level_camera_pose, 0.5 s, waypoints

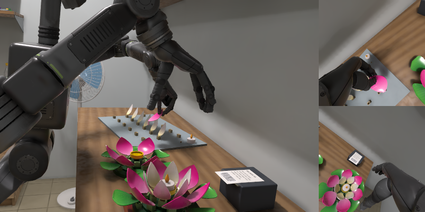R 49 123 610, 0 100 0, 97 0 25, 96, tips 15 -12 123, 21 106 124, 4 106 125, -13 107 122, -28 104 102. L 27 271 1172, -29 95 -9, -92 -31 -23, 0, tips 15 -39 124, 23 -52 125, 6 -52 125, -10 -43 56, -22 -42 51. Base. Camera 425, 1 21 98, 100 -6 0
R512531402500600500597500525096t500500500i500500500m500500500r500500500l500500500 L507568543471595491408469477000t500500500i500500500m500500500r500500500l500500500 B500500500

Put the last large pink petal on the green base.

L511573493471595492406470484000t502492497i500505499m500504498r500501500
